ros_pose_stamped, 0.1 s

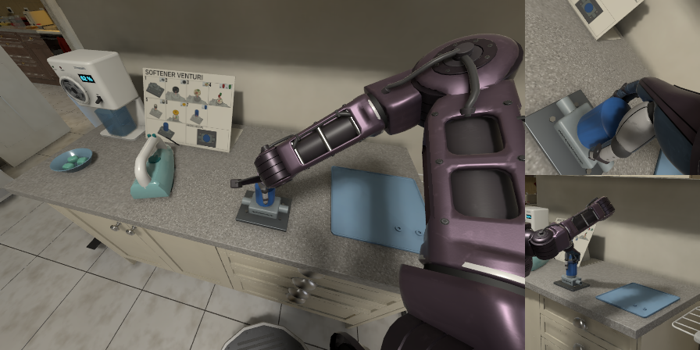R 465 -97 111, -1 0 -100, 99 -14 -1, 66, tips 13 0 104, 20 78 105, 5 79 105, -8 34 55, -18 33 49. Base. Camera 130 -19 527, 68 -15 -72, -21 -98 0
pose: {position: {x: 0.4653, y: -0.0974, z: 0.1107}, orientation: {x: -0.756, y: -0.655, z: 0.006, w: 0.003}}
gripper: {position: 0.0656}
thumb: {thumb_x: 0.0126, thumb_y: 0.0003, thumb_z: 0.1042}
index: {index_x: 0.0202, index_y: 0.0785, index_z: 0.1049}
middle: {middle_x: 0.0053, middle_y: 0.0787, middle_z: 0.1051}
ring: {ring_x: -0.0082, ring_y: 0.0335, ring_z: 0.0552}
little: {little_x: -0.0180, little_y: 0.0325, little_z: 0.0486}
base: {forward: 0.0000, left: 0.0000, turn_left: 0.000}

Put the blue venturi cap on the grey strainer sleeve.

pose: {position: {x: 0.4661, y: -0.0988, z: 0.1102}, orientation: {x: -0.589, y: -0.808, z: 0.002, w: 0.005}}
gripper: {position: 0.0655}
thumb: {thumb_x: 0.0126, thumb_y: 0.0007, thumb_z: 0.1042}
index: {index_x: 0.0202, index_y: 0.0783, index_z: 0.1049}
middle: {middle_x: 0.0053, middle_y: 0.0785, middle_z: 0.1051}
ring: {ring_x: -0.0087, ring_y: 0.0341, ring_z: 0.0559}
little: {little_x: -0.0177, little_y: 0.0326, little_z: 0.0494}
base: {forward: -0.0002, left: -0.0001, turn_left: 0.000}
